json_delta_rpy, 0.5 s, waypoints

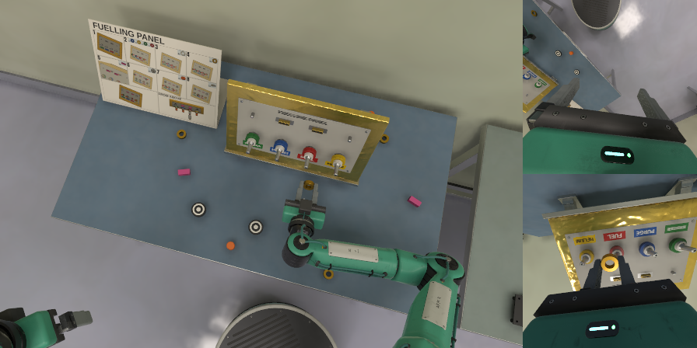R 555 -336 192, 72 -56 -41, 60 80 -4, 30. L 441 238 634, 0 0 -100, 0 100 0, 110. Base. Camera 371 -102 1324, 24 -11 -97, -42 -91 0

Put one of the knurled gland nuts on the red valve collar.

{"right": {"position": {"x": 28.0, "y": 1.5, "z": 6.6}, "rotation": {"roll": -2.2, "pitch": -6.4, "yaw": -2.6}, "grip": 0.00}, "left": {"position": {"x": 0.0, "y": -0.3, "z": 0.2}}}
